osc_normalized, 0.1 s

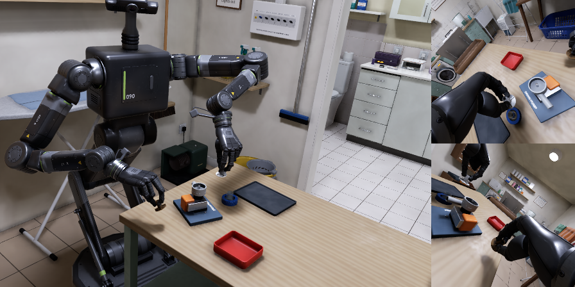R 458 -166 886, 46 27 -85, 73 42 53, 5, tips 15 36 124, 24 56 125, 7 57 125, -10 43 56, -22 42 51. L 482 79 953, 0 -3 -100, -96 26 -1, 5, tips 15 -35 124, 24 -56 126, 6 -56 125, -10 -43 56, -22 -41 51. Base. Camera 1329 -767 1541, -67 63 -39, 66 75 9

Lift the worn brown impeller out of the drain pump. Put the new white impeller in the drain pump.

[0.000, -0.003, -0.005, 0.000, 0.000, 0.000, 1.00, 0.000, 0.000, 0.000, 0.000, 0.000, 0.000, 0.000, 0.000, 0.000, 0.000, 0.000, 0.000, 0.000, 0.000, 0.000, -0.017, -0.133, 0.009, -0.005, 0.007, -0.039, 1.00, 0.000, 0.000, 0.000, 0.000, 0.000, 0.000, 0.000, 0.000, 0.000, 0.000, 0.000, 0.000, 0.000, 0.000, 0.000, 0.000, 0.000, 0.000]
